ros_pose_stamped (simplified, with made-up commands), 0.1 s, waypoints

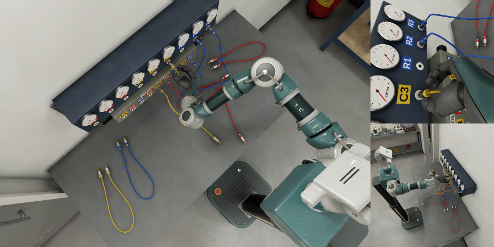R 685 -49 329, 100 -1 1, 0 -91 -41, 26, tips 15 26 125, 24 67 126, 6 67 125, -9 40 66, -22 39 59. Base. Camera 331 238 1322, 16 -15 -97, -69 -73 0
pose: {position: {x: 0.6847, y: -0.0494, z: 0.3295}, orientation: {x: -0.689, y: 0.149, z: -0.694, w: 0.145}}
gripper: {position: 0.0260}
thumb: {thumb_x: 0.0151, thumb_y: 0.0262, thumb_z: 0.1246}
index: {index_x: 0.0236, index_y: 0.0672, index_z: 0.1257}
middle: {middle_x: 0.0064, middle_y: 0.0673, middle_z: 0.1255}
ring: {ring_x: -0.0095, ring_y: 0.0399, ring_z: 0.0662}
little: {little_x: -0.0216, little_y: 0.0394, little_z: 0.0592}
base: {forward: 0.0000, left: 0.0000, turn_left: 0.000}

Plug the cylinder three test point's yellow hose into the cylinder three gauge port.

pose: {position: {x: 0.6855, y: -0.0490, z: 0.3294}, orientation: {x: -0.695, y: 0.150, z: -0.688, w: 0.147}}
thumb: {thumb_x: 0.0149, thumb_y: 0.0262, thumb_z: 0.1248}
index: {index_x: 0.0225, index_y: 0.0682, index_z: 0.1256}
middle: {middle_x: 0.0065, middle_y: 0.0676, middle_z: 0.1254}
ring: {ring_x: -0.0095, ring_y: 0.0399, ring_z: 0.0663}
little: {little_x: -0.0213, little_y: 0.0398, little_z: 0.0583}
base: {forward: 0.0000, left: -0.0002, turn_left: 0.000}
